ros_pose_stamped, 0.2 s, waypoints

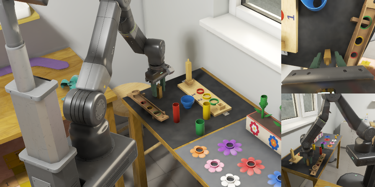R 574 5 777, 0 0 -100, -97 23 0, 45. Base. Camera -939 -897 1966, 69 46 -56, 50 -86 -9
pose: {position: {x: 0.5741, y: 0.0047, z: 0.7774}, orientation: {x: 0.620, y: -0.784, z: -0.001, w: 0.000}}
gripper: {position: 0.0445}
base: {forward: 0.0000, left: 0.0000, turn_left: 0.000}

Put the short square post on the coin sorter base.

pose: {position: {x: 0.5744, y: 0.0046, z: 0.7777}, orientation: {x: 0.620, y: -0.784, z: -0.001, w: 0.000}}
gripper: {position: 0.0095}
